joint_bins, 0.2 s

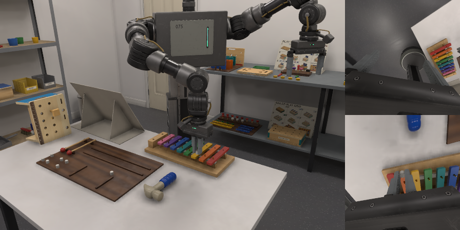R joints 83 4 -112 74 -67 -1 25, 542 -63 108, 0 -1 -100, -69 -72 0, 13. L joints 129 38 -130 97 -72 28 143, 537 353 401, 0 0 -100, 0 -100 0, 110. Torso joints 816. Base. Camera 1507 -284 643, -93 12 -36, 14 99 -3

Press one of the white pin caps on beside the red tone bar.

124 109 129 109 127 130 129 0 128 128 128 128 128 128 128 255 128 128 128 128
